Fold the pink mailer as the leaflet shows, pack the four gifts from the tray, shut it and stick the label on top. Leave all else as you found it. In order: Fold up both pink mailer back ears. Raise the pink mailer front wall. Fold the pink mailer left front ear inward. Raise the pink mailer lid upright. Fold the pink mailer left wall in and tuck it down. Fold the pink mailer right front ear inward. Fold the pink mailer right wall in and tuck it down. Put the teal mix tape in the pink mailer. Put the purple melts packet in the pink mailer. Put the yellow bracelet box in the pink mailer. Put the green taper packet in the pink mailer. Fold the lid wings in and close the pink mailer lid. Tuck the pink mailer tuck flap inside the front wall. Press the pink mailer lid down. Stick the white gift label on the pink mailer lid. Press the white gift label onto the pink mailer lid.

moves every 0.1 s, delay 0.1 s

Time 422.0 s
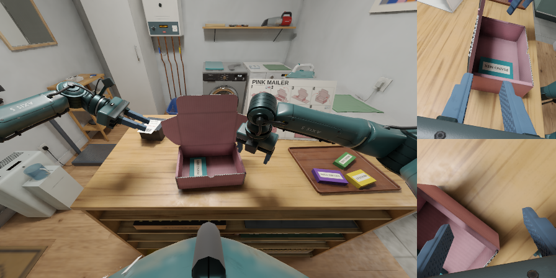C540 R547595335515597521581500441085e608551295 L450574351585553504505500400033e383544276 E500540

R553503498500521500500
R553504498500521500500
R553504497500520499500
R553504497500520499500
R553504497500520500500
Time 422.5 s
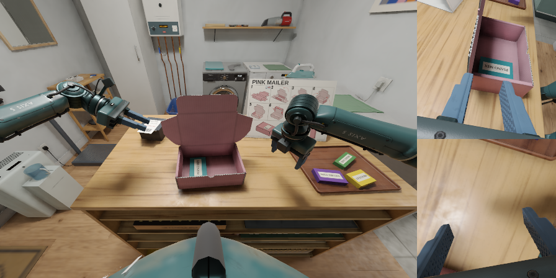C540 R576596334522597514552500415085e623550280 L450574351585553504505500400033e383544276 E500540

R553504497500520500500
R553503497500520500500
R553503497500521499500
R551506497500520499500
R550509497500519500500
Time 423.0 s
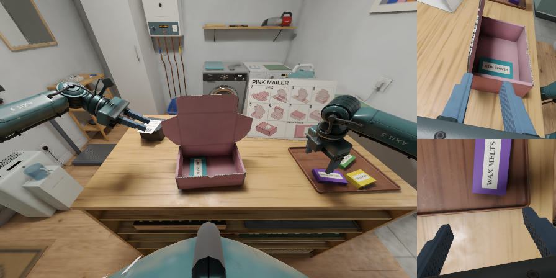C540 R606598332525597504515500401085e632549267 L450574351585553504505500400033e383544276 E500540

R540518498500515500500
R522531499500508499500
R509530499500503499500
R502515499
R500503500
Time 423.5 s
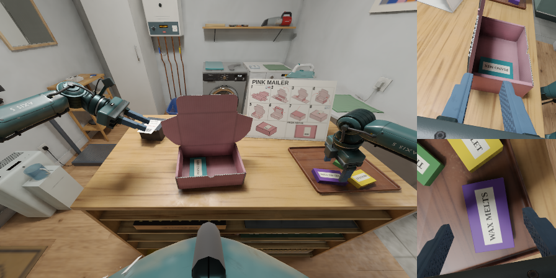C540 R623610331526597498492500400085e634551262 L450574351585553504505500400033e383544276 E500540

hold
R500500500500500500500
R498506500500502500492
R495516500500504500500
R495522500500503500500
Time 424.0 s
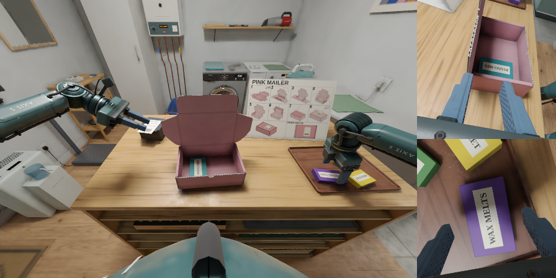C540 R623613331526597497490500401079e633552262 L450574351585553504505500400033e383544276 E500540

R498519500e498502504
R500512500
R500504500
hold
R500500500
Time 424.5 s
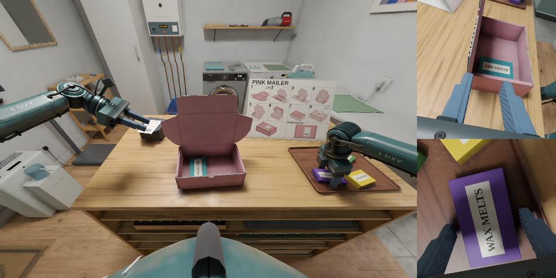C540 R622620331526597497488500401077e633553264 L450574351585553504505500400033e383544276 E500540

hold
R500500500500501500460
R500500500500501500460
R500500500500500500460
R500500500500499500460
R500500500500500500460
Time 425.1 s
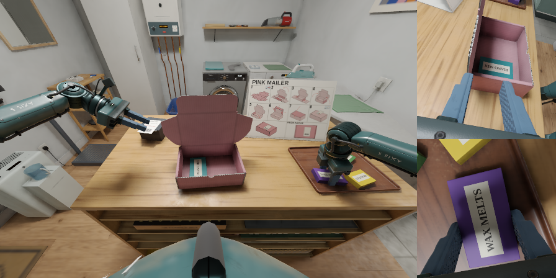C540 R622620331526597497487500401058e633553264 L450574351585553504505500400033e383544276 E500540

R500500500500500500490
R500500500500500500490
R500500500500500500490
R500497500
R500493500
R499479500
R499461500
